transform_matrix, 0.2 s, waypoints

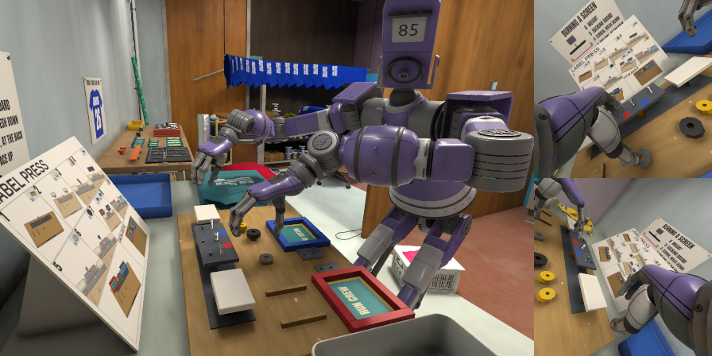R 646 -223 130, 37 -1 -93, 81 50 31, 45, tips 15 17 124, 24 77 125, 6 77 125, -10 40 66. L 642 56 98, 23 -4 -97, -94 25 -23, 80, tips 15 1 124, 21 -94 125, 4 -94 126, -12 -95 122. Base. Camera 954 562 390, -53 -80 -29, -84 54 3
right matrix: -0.465 0.806 0.366 0.646 0.863 0.504 -0.014 -0.223 -0.196 0.309 -0.931 0.130; gripper: 0.045; thumb: 0.015 0.017 0.124; index: 0.024 0.077 0.125; middle: 0.006 0.077 0.125; ring: -0.010 0.040 0.066
left matrix: -0.252 -0.941 0.227 0.642 -0.968 0.250 -0.037 0.056 -0.022 -0.229 -0.973 0.098; gripper: 0.080; thumb: 0.015 0.001 0.124; index: 0.021 -0.094 0.125; middle: 0.004 -0.094 0.126; ring: -0.012 -0.095 0.122
base: 0.000 0.000 0.000

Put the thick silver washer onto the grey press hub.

right matrix: -0.466 0.808 0.362 0.647 0.863 0.505 -0.016 -0.223 -0.196 0.305 -0.932 0.129; gripper: 0.046; thumb: 0.015 0.018 0.124
left matrix: -0.258 -0.913 0.316 0.609 -0.966 0.250 -0.069 0.078 -0.016 -0.323 -0.946 0.088; gripper: 0.081
base: 0.001 0.000 0.000
